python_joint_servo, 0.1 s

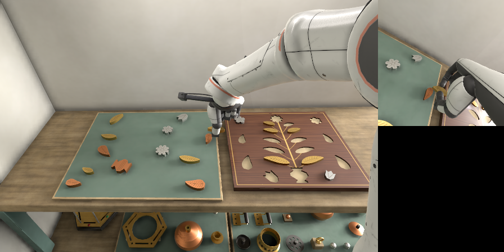R joints -31 15 113 -49 27 57, 599 281 51, -1 2 -100, 100 4 -1, 6, tips 24 46 155, 26 83 157, 9 64 89, -14 60 80, -31 59 73. Torso joints 377. Base. Camera -35 213 605, 74 19 -65, 22 -97 -4
arm.servo_j([-0.544, 0.266, 1.977, -0.858, 0.474, 1.002])
arm.gripper.move(0.006)
arm.move_thumb(0.024, 0.046, 0.155)
arm.move_index(0.026, 0.083, 0.157)
arm.move_middle(0.009, 0.064, 0.089)
arm.move_ring(-0.014, 0.060, 0.080)
arm.move_little(-0.031, 0.059, 0.073)
torso.move(0.377)
base.move(0.000, 0.000, 0.000)

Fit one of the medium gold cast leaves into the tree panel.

arm.servo_j([-0.437, 0.209, 2.043, -0.818, 0.435, 0.942])
arm.gripper.move(0.000)
arm.move_thumb(0.025, 0.058, 0.150)
arm.move_index(0.028, 0.072, 0.152)
arm.move_little(-0.030, 0.059, 0.072)
